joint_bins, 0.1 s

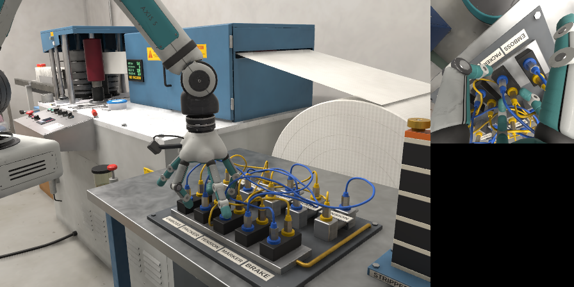R joints 54 22 123 0 35 -36, 319 -353 876, 1 -1 -100, 95 -32 1, 67, tips 0 -41 143, 113 -37 129, 25 35 143, -24 33 143, -111 -36 131. Torso joints 654. Base. Camera -289 -756 1189, 82 50 -26, 51 -86 -3

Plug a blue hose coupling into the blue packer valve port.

128 127 129 128 129 128 108 128 128 128 128 128 128 128 128 128 128 128 128 128 128 128 128 128 128 128
